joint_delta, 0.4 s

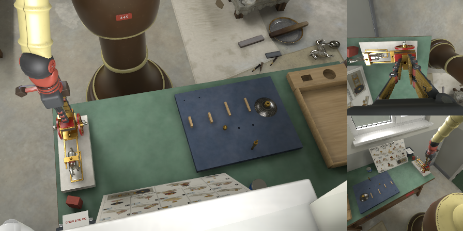R joints 27 31 44 75 0 30 -116, 557 -268 147, 0 0 -100, -100 3 0, 15. Torso joints 405. Camera 1151 -96 1126, -46 16 -88, 26 97 4

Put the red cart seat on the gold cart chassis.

R500507502496500494500491
